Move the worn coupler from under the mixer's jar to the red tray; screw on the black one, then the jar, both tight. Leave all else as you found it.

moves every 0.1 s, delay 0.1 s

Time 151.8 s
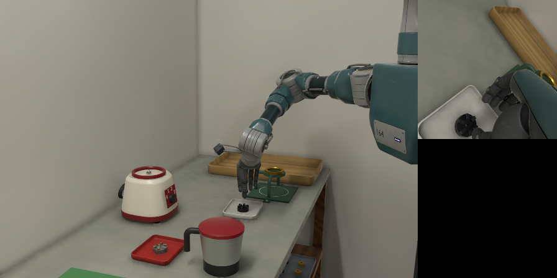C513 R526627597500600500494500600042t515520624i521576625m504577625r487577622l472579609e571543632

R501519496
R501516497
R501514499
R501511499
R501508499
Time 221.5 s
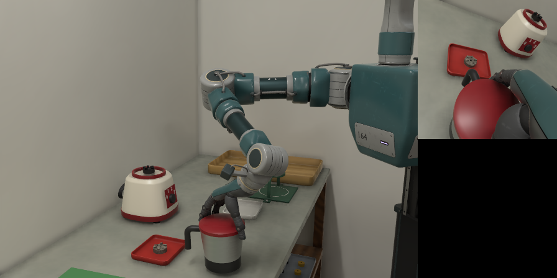C513 R507613503488599490435500576096t500490621i523616619m503612621r484606619l470620589e507535559

R498442504e509446511
R497439505e512450516
R493441511e516458524
R488447520500501500500e521460532
R480460532e524473542
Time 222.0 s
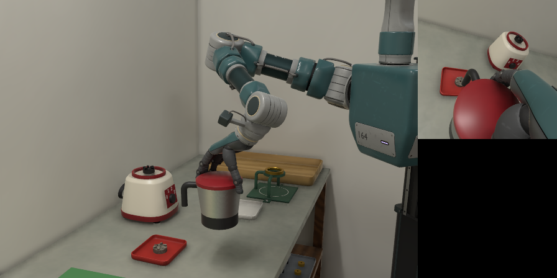C513 R505584506487599489435500576096t500490621i523616619m503612621r483606619l470620589e512510567

R474474541500502500500e523492550
R470487548501503500500e522506552
R469495549501503501500e522512549
R469498549e522520545
R470499549501502501500
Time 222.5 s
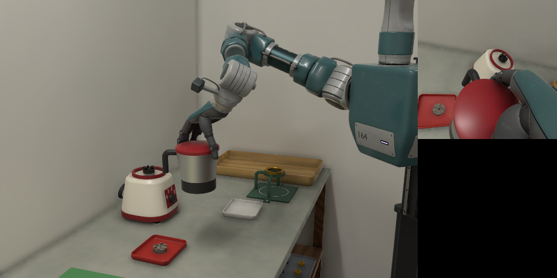C513 R490572529487599489438501578096t500490621i523616619m503612621r483606619l470620589e524505593

R470499550501503501500
R469498549500503501500
R469498549500503500500
R469499550501503500500
R469499549
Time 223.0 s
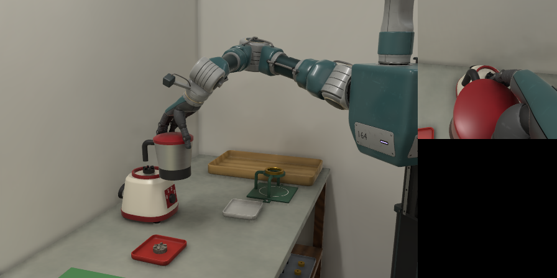C513 R472572556487599489441501581096t500490621i523616619m503612621r483606619l470620589e536516611

R470498547501502501500
R473497544501503502500
R475497539
R479498532500502501500
R483499526
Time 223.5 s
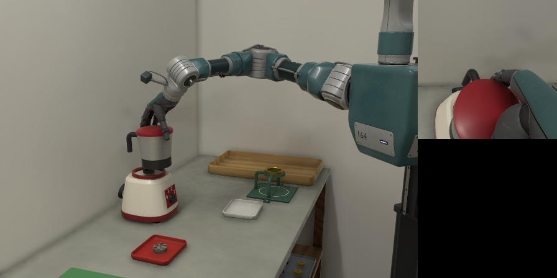C513 R456572581486599490444501583096t500490621i523616619m503612621r483606619l470620589e541522617

R488503519501501501500
R493505512501501501500
R498503505
hold
hold
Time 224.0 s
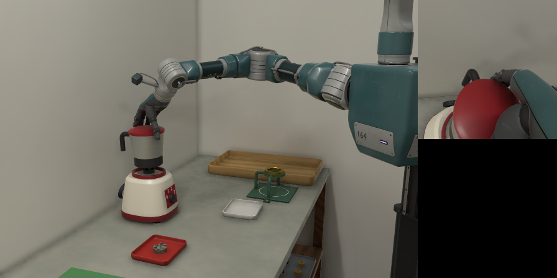C513 R449575590486599490446501584096t500490621i523616619m503612621r483606619l470620589e541523618

hold
hold
R501504499
R502510498
R502511498
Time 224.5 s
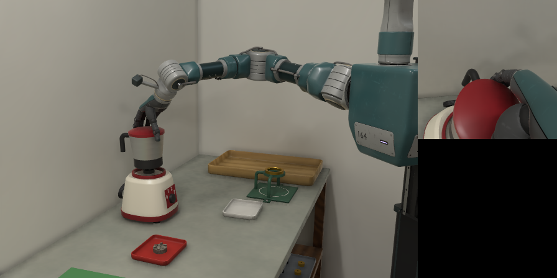C513 R449576590486599491446500584096t500490621i523616619m503612621r483606619l470620589e541524618

R502509499
R502507500
R502506500
R502505499
R502503499
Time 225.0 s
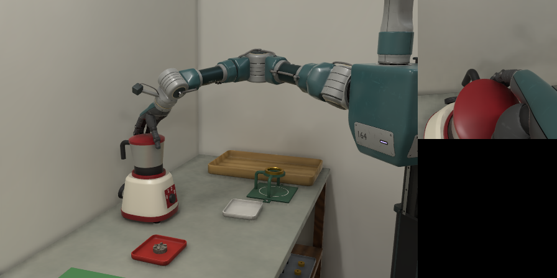C513 R449582590486598490446500584096t500490621i523616619m503612621r483606619l470620589e541525618

hold
R500500499
hold
hold
R500500499501505500500
R500500499501510500500
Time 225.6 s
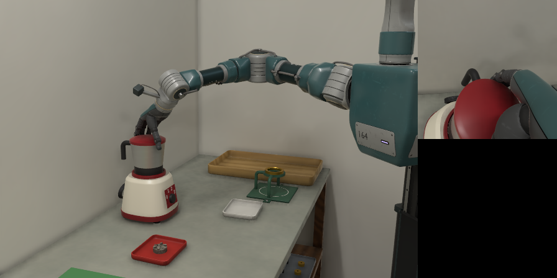C513 R449582590485598491447500585096t499490621i522616619m503612621r483606619l470620589e541525618

R499500499501517500500
R499500499501524500500
R499500499501529500500
R500500499501533500500e475493474
R500500500501536501500
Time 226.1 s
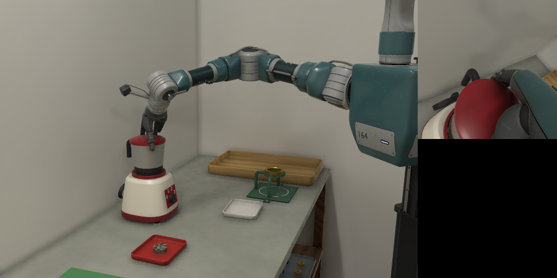C513 R449582590483598497485500599096t498491620i523616619m503612621r483606619l470620589e533523610

R500500500501537501500
R501500500501538500500
R501500500501538499500
R501499499501535500500
R502499499501531500500
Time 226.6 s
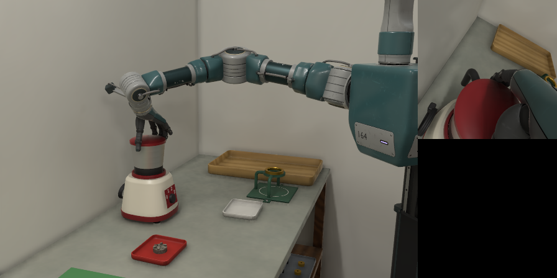C513 R448583592485598508551501586096t499491621i523616619m503612621r483606619l470620589e520522595

R502499499501527500500
R502499498501524499500
R503499498501521499500
R503499497501517500500
R503499497501511500500
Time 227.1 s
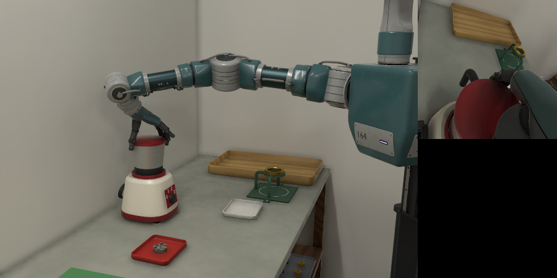C513 R448583593489598514582501557096t495491620i524616619m505612621r484607618l470620589e514526583

R503499497501507499500
R503499497501506499500
R503499497500506499500
R503499497500506499500
R503498497501506499500
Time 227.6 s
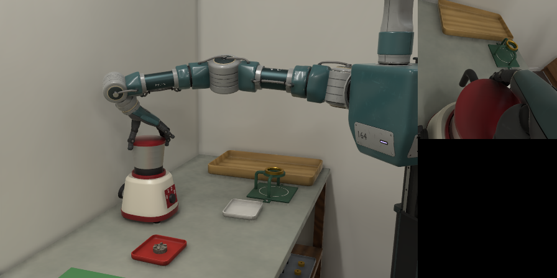C513 R448583593490598515587501550096t494492620i525616619m505612621r484607618l470620589e512528579

R504499496501506499500
R504499497e494503487
R503499497500505499500e495502485
hold
R503499497500505499500
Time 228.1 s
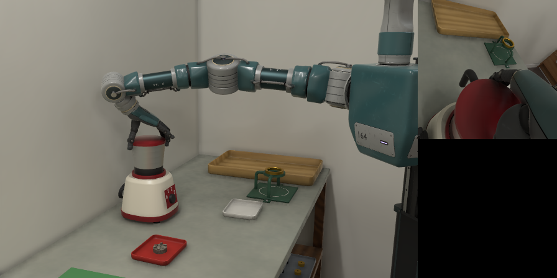C513 R448583593491598515589501546096t494492620i525616619m505612621r484607618l470620589e511528577

hold
R503498497
hold
hold
R504499498501506499500
R505499498501508499500e494505483
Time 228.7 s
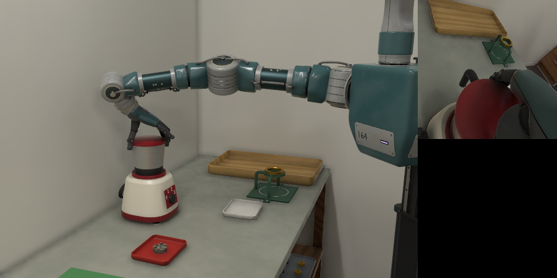C513 R448583593491598515590501544096t493492620i525616619m505613621r484608618l470620589e511528576

Re494503485
hold
R505498498500504499500
hold
R504500498t507521506i497493503m499492502r500491502
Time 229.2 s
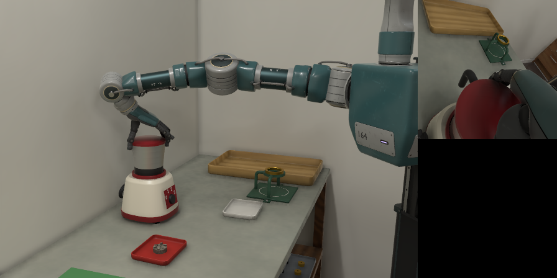C513 R448583593492598516592501540096t491492619i525615619m505612621r484608618l470620589e510527573

R504499498500502499500t502507503i499498501m500497501r500497501
R505499498500501499500t501500500i500501500m500500499r500501500
R505499498500501499500t500499499i500501499m500501499r500501500l500501499
R504499498500500499500t500499499i500501499m500502499r500501500l499502497
R504498498500499499500t500498499i500502498m500502498r500502500
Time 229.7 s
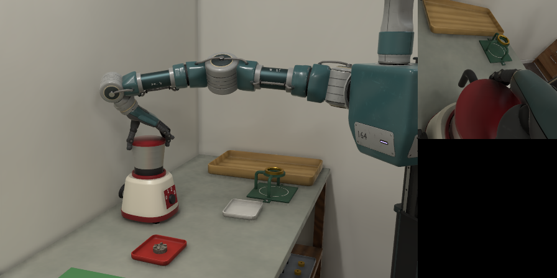C513 R448583593492598516591501541096t491490618i526617619m505614620r484610618l470621589e510527574

R504496499500498500500t501495498i499505496m500506496r500506499
R503488500500499500500t511486496i497506495m499508494r502508497l500503497
R502478500499499499500t515486497i497503497m499508495r502509494l500504496
R504468498501495500500t515490498i497501499m499502499r502507494e504479501
R509463496504490502500t510495498i498499500r501505496e512466517
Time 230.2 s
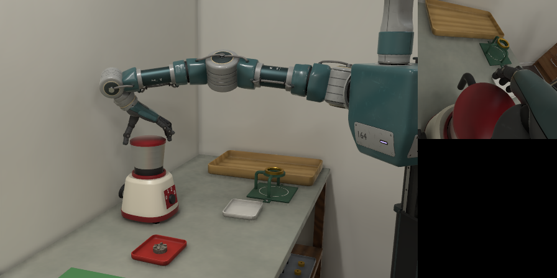C513 R448578592493599515590500543096t501477616i523623613m505623614r486618615l470623587e511525574

R514470496507486504500l500499501e518467527
R516482496509484506500t505498498r501501500l501498503
R516488495510482507500t504499499l501497503
R518487493511479509500l501497504
R521485492512476512500
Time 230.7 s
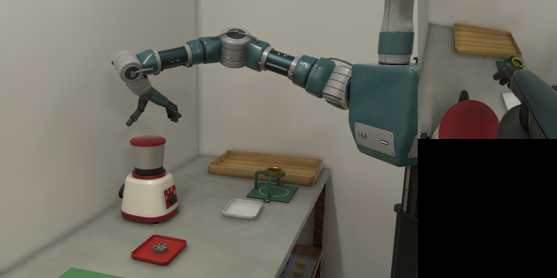C513 R454565591479595524576500565096t513472613i521622614m504622615r487623611l470622587e521508589

R523485492511474514500e531497539
R523485493509474514500e531509540
R522486494507474515500e532521541
R520486494506475515500e533533541
R519487494505477515500e533542538
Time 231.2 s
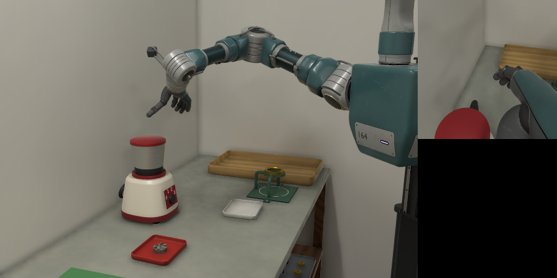C513 R463557588443579522537500593096t515472613i521622614m504622615r488623611l471619590e538509610

R517488495503479514500e533544532
R515490496502482512500e532538525
R512492498501486510500e529533520
R509493498500489508500
R507495498500492506500
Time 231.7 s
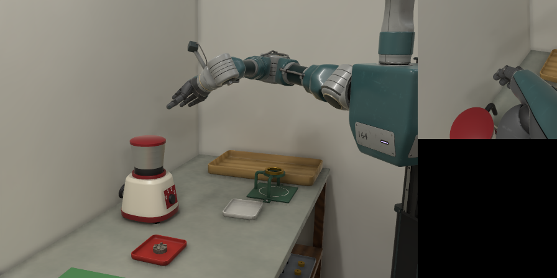C513 R471550586421562501501500600096t515472613i521622614m504622615r488623611l471619590e554529626

R505497498
R503499499500499501500
hold
hold
hold
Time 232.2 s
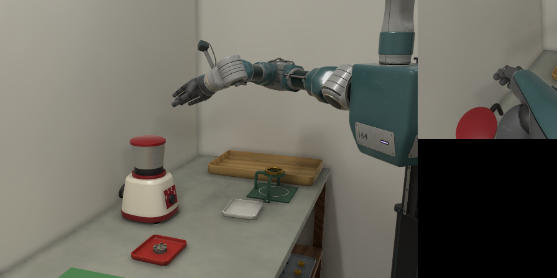C513 R472548585418557495494500600096t515472613i521622614m504622615r488623611l471619590e558534628

hold
hold
R501499499
hold
hold
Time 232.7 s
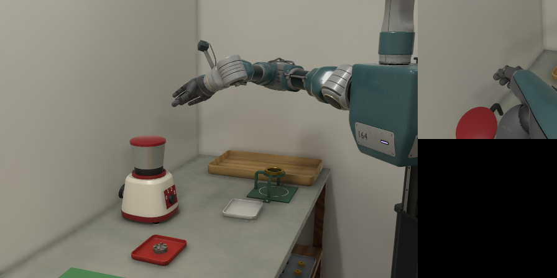C513 R472548586418557495494500600096t515472613i521622614m504622615r488623611l471619590e558534628

hold
hold
hold
hold
hold
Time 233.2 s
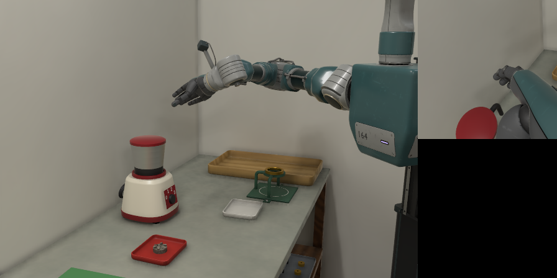C513 R472548586418557495494500600096t515472613i521622614m504622615r488623611l471619590e558534628

done
